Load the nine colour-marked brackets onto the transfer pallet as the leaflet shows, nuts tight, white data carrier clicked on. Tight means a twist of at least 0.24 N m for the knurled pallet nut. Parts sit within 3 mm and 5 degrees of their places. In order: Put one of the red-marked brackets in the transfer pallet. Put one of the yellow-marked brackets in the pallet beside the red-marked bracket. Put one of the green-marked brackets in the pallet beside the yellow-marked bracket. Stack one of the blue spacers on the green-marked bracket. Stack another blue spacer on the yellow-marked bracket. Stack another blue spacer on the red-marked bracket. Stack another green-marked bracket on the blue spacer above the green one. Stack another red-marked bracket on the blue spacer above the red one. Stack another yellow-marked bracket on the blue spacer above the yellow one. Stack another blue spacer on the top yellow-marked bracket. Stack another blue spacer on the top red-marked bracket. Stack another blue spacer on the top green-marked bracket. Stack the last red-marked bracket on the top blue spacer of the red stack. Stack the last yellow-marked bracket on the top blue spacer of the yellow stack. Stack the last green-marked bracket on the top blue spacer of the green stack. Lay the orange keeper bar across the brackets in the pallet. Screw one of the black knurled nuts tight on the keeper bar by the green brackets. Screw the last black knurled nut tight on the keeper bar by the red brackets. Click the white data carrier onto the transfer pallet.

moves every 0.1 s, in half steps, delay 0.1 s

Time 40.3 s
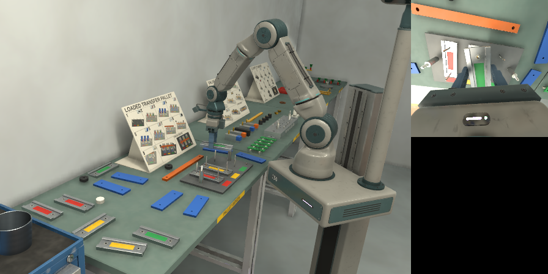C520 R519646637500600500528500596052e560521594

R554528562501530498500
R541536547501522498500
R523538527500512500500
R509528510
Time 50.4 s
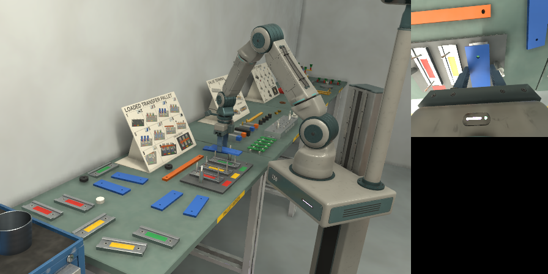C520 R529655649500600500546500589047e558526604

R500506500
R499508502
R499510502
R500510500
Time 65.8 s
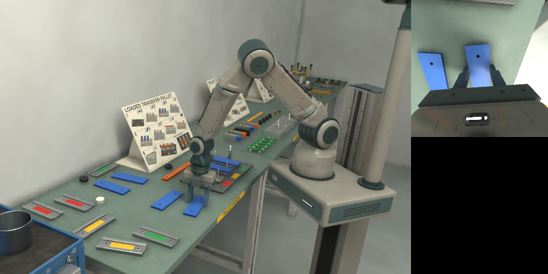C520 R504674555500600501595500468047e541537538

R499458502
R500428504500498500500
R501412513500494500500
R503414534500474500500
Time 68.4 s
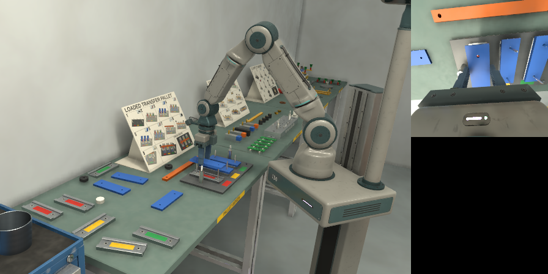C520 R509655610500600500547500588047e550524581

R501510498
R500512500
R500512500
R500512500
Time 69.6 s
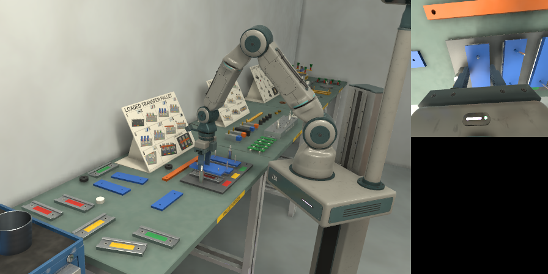C520 R509662610499600501546500589047e546528583

R500512500
R500512500
R500510500
R500510500
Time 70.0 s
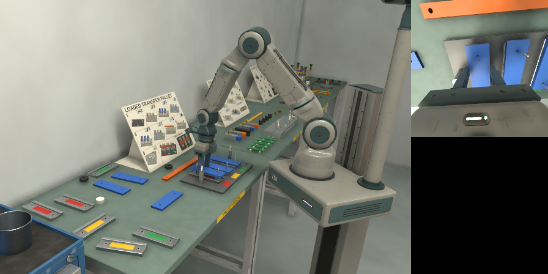C520 R509664610499600501546500589047e545529583

R500512500
R498512499
R498512499
R500508500
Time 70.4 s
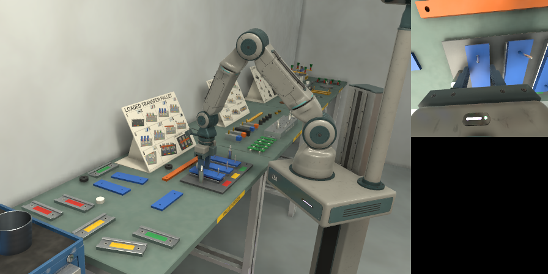C520 R509667610499600501546500589047e543531584

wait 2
R500500500
hold
R500500500500500500510
hold
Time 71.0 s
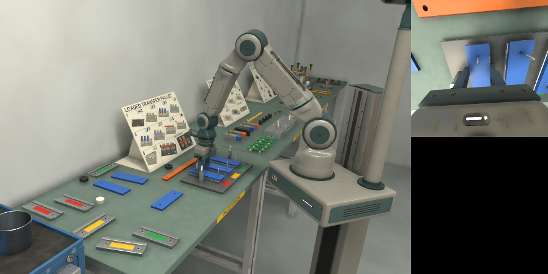C520 R509668610499600501546500589047e543531585

hold
hold
R500496500
R500476500
R500450500
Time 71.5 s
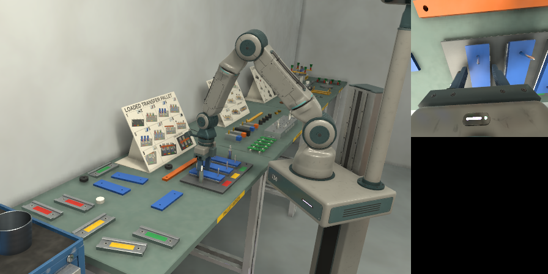C520 R509667610499600501546500589057e543531585

R499420497
R499404493
R492410473
R483430447500500500505
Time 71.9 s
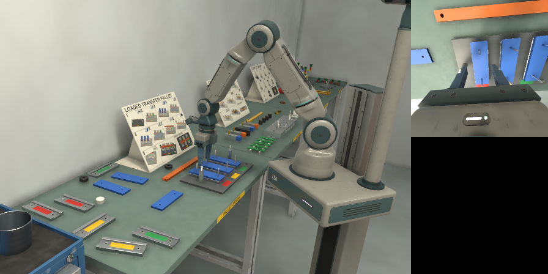C520 R508651609499600501546500589057e551523580

R469462418
R462488399501498498503
R459508390
R458518387500498500500
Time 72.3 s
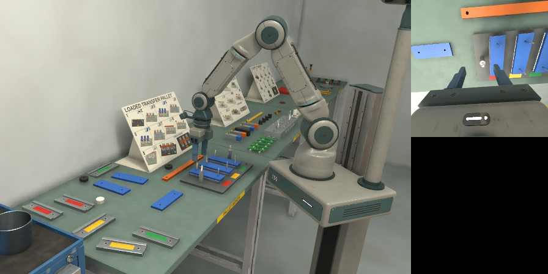C520 R502644592499600501545499589065e556519570

R460522388500498500500
R460522388
R460522388498498499500
R460522388497496501500
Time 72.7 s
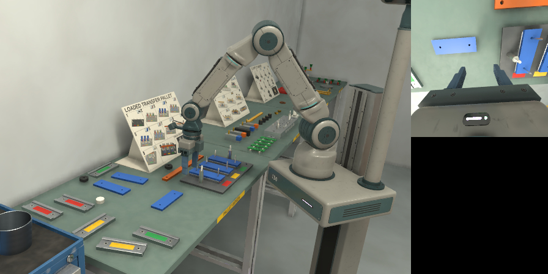C520 R494648569500600501545499590065e551523558

R459522390
R460522388
R460522388500498500500
R460520388
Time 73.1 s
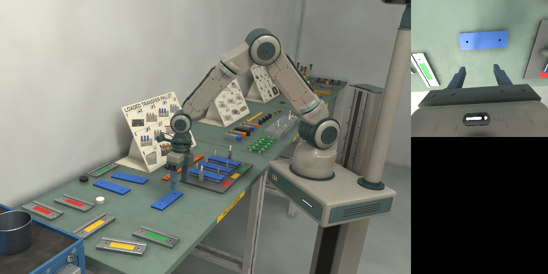C520 R486653546500600501543500590065e546529547

R459520390500498500500
R459522390
R459524390499498502500
R461524391497498501500
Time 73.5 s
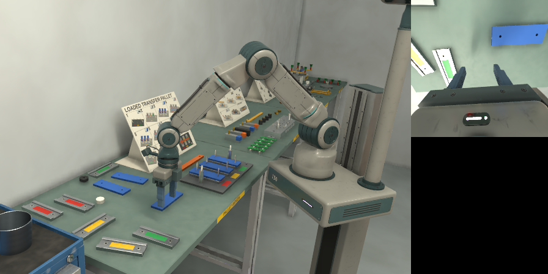C520 R477657524500600501542499591065e542538535

R465526398
R468528411500498500500
R478530434
R485526459
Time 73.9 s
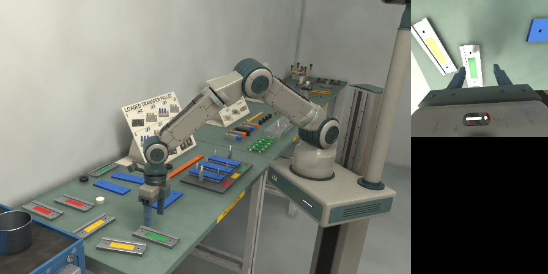C520 R470663504500600501541499591065e538549524

R492516484
hold
hold
hold
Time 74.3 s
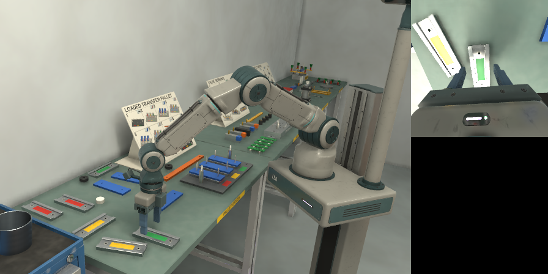C520 R469666500500600501540499591065e536555521

R502516501
R502530501
R502540501
R500534500
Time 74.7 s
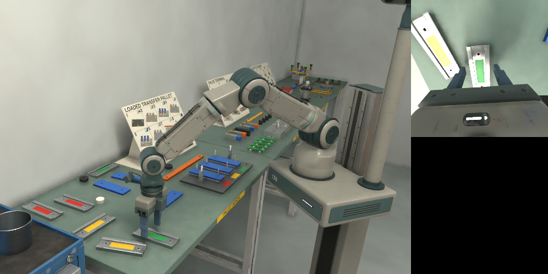C520 R469670500500600501540500591065e536556521

R502524501
R500512500
hold
hold
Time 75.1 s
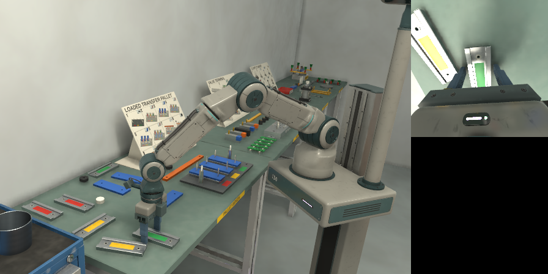C520 R469674501500600500540500591065e534559521

R500500500500500500460
R500500500500500500460
R500500500500500500460
R501500498500500500490
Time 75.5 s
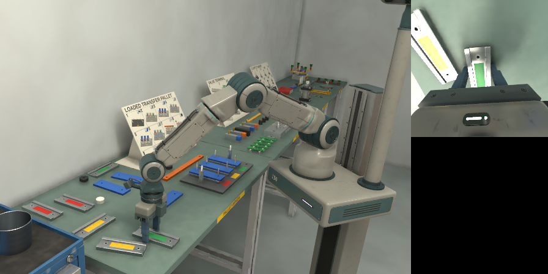C520 R469674501500600500540500591051e534559521

R500496500500498500490
R502476501500498500490
R503452508
R513430531
R525424560498502499500
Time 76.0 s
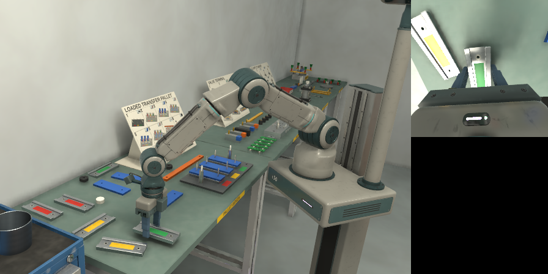C520 R470668501500600500540500592052e536556521

R533436587e530422543
R540456601e528432547
R543474609501502498500e522442551
R544482612e520448556
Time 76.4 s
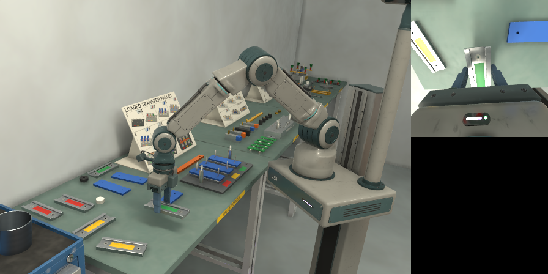C520 R477657519500600499541501591052e541541529

R543484614e517452557
R545486610500502500500e517458559
R545486610
R547486611
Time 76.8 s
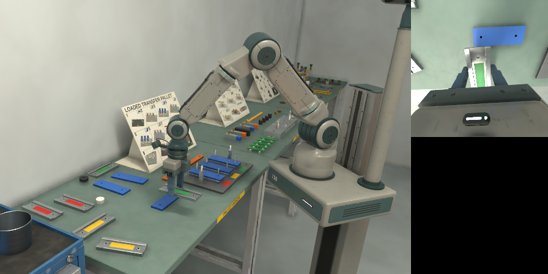C520 R486654541499600499542501591052e545531541

R544484612501502498500
R544484612
R545486610
R545486610500502500500
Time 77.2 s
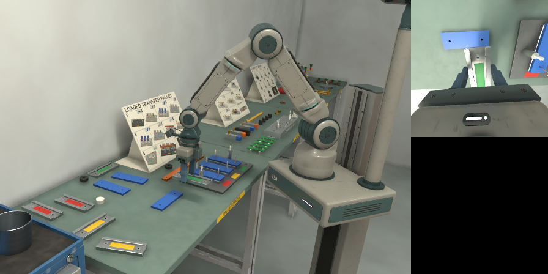C520 R495651564500600500542500591052e549525553

R543486609
R542484611
R542484611501502498500
R544486612
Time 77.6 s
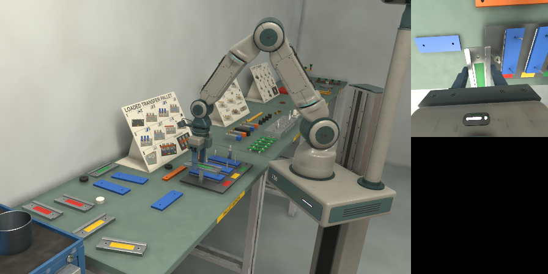C520 R504648586500600500543501590052e554520565

R544486612500502500500
R545486610500502500500
R545486610
R545486610
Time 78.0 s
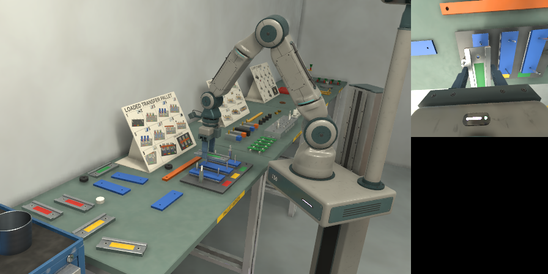C520 R514645612500600500545500590052e559518579

R544486612500502500500
R542486611
R543494609
R542508607503502499500
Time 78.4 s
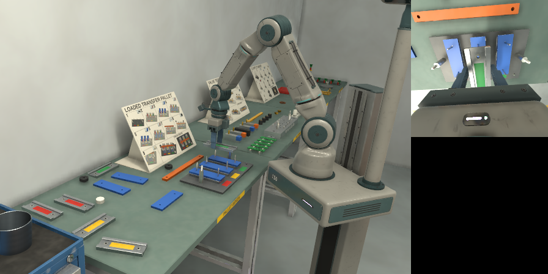C520 R522643631500600499545501589052e561518587

R536530589
R527548565
R514552534500500500500
R505542515
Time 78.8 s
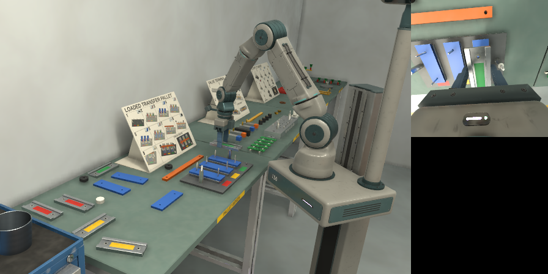C520 R529650648500600500546500589052e560523599

R499524502
R501508498
hold
hold
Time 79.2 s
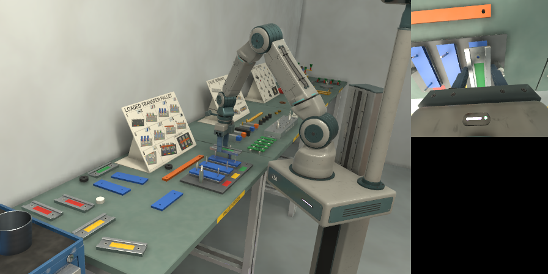C520 R529655649500600500546500589052e557526603

hold
R497500501
R497504503502502501500
R497508503
R499510502
